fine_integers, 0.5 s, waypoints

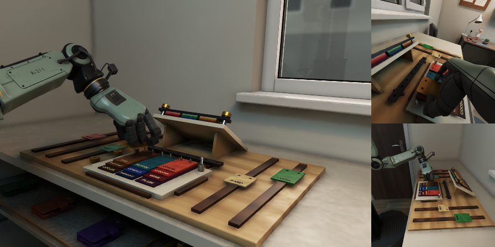R 523 -185 68, 36 -12 -93, -31 -95 0, 29, tips 22 23 130, 22 89 131, 8 54 78, -14 51 69. Camera -167 -533 277, 93 31 -20, 32 -95 3
52252,-18508,6767,29868,-4728,5797,2922,2177,2324,12973,2180,8937,13069,796,5375,7787,-1411,5138,6925

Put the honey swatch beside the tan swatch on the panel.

52246,-18487,5996,29810,-4858,5664,1375,2152,2627,12857,2249,8500,12951,797,5303,7850,-1363,5058,6934
